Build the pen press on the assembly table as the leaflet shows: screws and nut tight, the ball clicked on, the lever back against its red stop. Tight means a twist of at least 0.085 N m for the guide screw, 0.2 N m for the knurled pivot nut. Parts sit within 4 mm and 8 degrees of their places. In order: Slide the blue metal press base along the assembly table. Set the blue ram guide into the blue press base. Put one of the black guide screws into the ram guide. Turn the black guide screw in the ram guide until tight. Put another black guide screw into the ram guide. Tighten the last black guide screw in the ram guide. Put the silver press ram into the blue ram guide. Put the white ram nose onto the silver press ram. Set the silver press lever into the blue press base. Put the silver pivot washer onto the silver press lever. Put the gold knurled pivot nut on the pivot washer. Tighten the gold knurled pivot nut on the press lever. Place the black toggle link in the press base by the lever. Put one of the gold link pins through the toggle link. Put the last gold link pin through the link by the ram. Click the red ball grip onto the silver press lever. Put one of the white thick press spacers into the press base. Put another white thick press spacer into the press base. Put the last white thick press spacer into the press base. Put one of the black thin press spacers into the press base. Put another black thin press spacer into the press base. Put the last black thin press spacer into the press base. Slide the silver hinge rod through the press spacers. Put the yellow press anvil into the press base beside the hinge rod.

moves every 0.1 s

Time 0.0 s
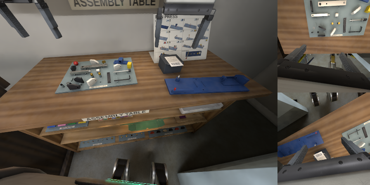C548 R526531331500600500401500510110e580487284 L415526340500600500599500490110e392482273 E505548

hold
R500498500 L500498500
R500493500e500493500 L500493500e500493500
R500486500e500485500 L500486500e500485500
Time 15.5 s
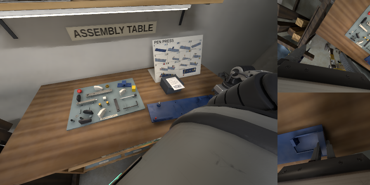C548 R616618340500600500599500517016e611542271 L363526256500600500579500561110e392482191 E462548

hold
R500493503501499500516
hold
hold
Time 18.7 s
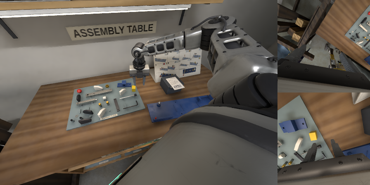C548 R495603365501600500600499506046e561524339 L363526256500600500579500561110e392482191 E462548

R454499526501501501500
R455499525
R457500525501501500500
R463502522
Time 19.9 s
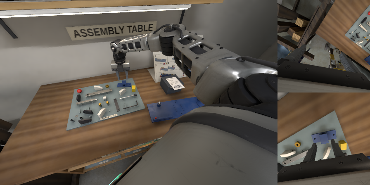C548 R469605380500600500600500504046e527530342 L363526256500600500579500561110e392482191 E462548

R501514501
R501520501500501501500
R500520501
R501518500
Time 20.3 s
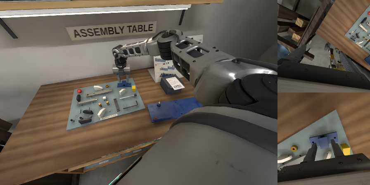C548 R469613381500600500600500503046e526534342 L363526256500600500579500561110e392482191 E462548

R500516500
R500514500
R500509500
R500506500
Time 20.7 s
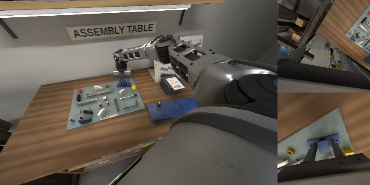C548 R470618381500600500600500503046e525537341 L363526256500600500579500561110e392482191 E462548

R500504500
R500503500
hold
R500501500500500500460
R500501500500500500460
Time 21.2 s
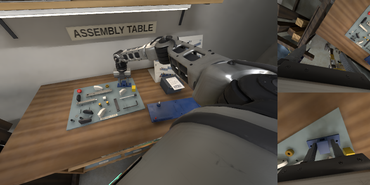C548 R470619381500600500600500503041e524538341 L363526256500600500579500561110e392482191 E462548

R500501500500500500460
R501502500
R501496500
R501487500
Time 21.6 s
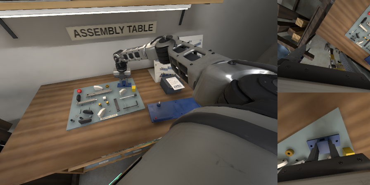C548 R470618380500600500600500503030e524537341 L363526256500600500579500561110e392482191 E462548

R501473500e507480503
R502462498501501500500e510475504
R511464492500506500500
R525476483500512500500
